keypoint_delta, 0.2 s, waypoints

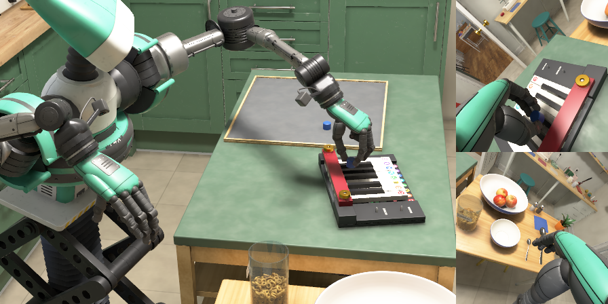R -207 697 1097, 1 100 0, 89 -1 -45, 96, tips 15 -12 123, 21 106 124, 4 106 125, -13 107 122, -28 104 102. L 248 826 1546, 0 100 0, -89 0 45, 13, tips 15 -32 124, 25 -61 126, 6 -60 124, -10 -43 56, -22 -42 51. Base. Camera 915, -2 46 89, 100 4 0

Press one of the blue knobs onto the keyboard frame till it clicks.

R500500500t500500500 L517500440514500493490499503t504479493i497514495m500506498r500501500l500500500 B500500500
